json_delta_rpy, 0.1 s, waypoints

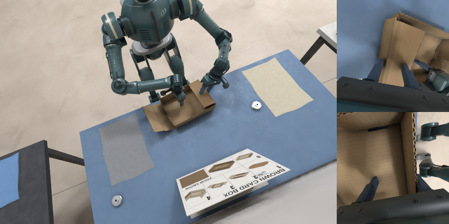R 431 -24 796, -4 -1 -100, -99 -11 4, 75. L 486 130 857, 2 -39 -92, 5 -92 39, 45. Base. Camera 945 -194 1776, -43 7 -90, 40 91 -11

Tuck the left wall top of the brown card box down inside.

{"right": {"position": {"x": -1.1, "y": -0.7, "z": -9.7}, "rotation": {"roll": -0.4, "pitch": 2.6, "yaw": 0.2}}, "left": {"position": {"x": 0.2, "y": -5.5, "z": -17.5}, "rotation": {"roll": 12.2, "pitch": 1.0, "yaw": 0.1}}, "base": {"forward": -0.5, "left": 0.0, "turn_left": 0.0}}
